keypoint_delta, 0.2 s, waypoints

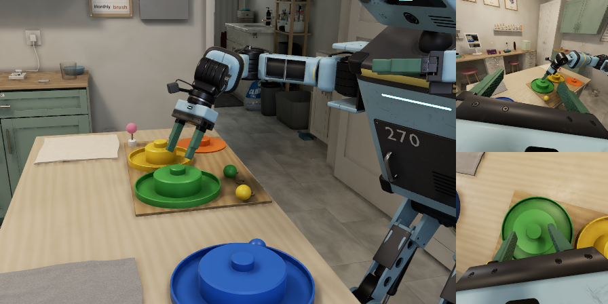R -113 381 1083, -36 86 -36, -70 0 71, 64. L 270 124 804, -93 7 37, 37 19 91, 110. Base. Camera 493, 1 33 94, 100 -2 0

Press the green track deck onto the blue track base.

R494535495 L500500500 B500500500
